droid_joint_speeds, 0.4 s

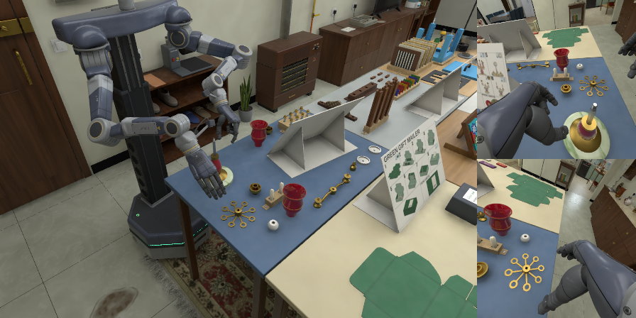R joints 29 55 -58 68 30 -66 49, 639 -181 175, 7 25 -97, 95 -31 -1, 96, tips 15 -12 123, 21 106 124, 4 106 125, -13 107 122, -28 104 102. L joints 37 68 -100 103 29 -63 105, 491 37 179, 12 -43 -89, -96 -28 1, 28, tips 15 -17 124, 14 -77 125, 6 -43 72, -10 -41 62, -21 -40 56. Torso joints 645. Base. Camera 1230 -720 917, -52 58 -63, 75 66 0

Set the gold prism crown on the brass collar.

[-0.48, -0.13, 0.07, -0.82, -0.30, 0.74, 0.58, 0.00, 0.000, 0.000, 0.000, 0.000, 0.000, 0.000, 0.000, 0.000, 0.000, 0.000, 0.000, 0.000, 0.000, 0.000, 0.000, 0.70, 0.25, -0.11, 0.01, 0.44, 0.52, -0.55, 0.70, 0.000, 0.000, 0.000, 0.000, 0.000, 0.000, 0.000, -0.001, 0.002, 0.000, 0.000, 0.004, 0.000, 0.002, 0.009, 0.002, 0.000, 0.000, 0.000]
